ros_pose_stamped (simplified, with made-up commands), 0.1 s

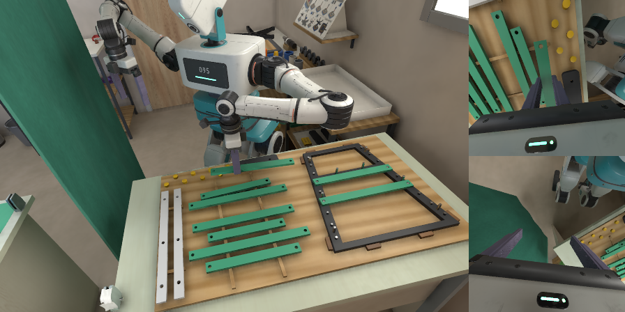R 311 -250 266, 0 0 -100, 0 100 0, 128. L 312 218 87, -1 1 -100, -79 -61 0, 27. Base. Camera 872 643 724, -61 -47 -64, -54 84 -10
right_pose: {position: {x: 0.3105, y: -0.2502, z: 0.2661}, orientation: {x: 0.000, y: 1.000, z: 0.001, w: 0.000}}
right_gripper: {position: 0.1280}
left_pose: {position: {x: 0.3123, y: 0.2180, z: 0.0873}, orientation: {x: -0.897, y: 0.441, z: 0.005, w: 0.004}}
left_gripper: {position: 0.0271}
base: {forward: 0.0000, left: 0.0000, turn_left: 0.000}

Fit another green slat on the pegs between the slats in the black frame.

right_pose: {position: {x: 0.3105, y: -0.2498, z: 0.2662}, orientation: {x: 0.000, y: 1.000, z: 0.001, w: 0.000}}
left_pose: {position: {x: 0.3155, y: 0.2617, z: 0.1003}, orientation: {x: -0.899, y: 0.437, z: 0.005, w: 0.003}}
left_gripper: {position: 0.0000}
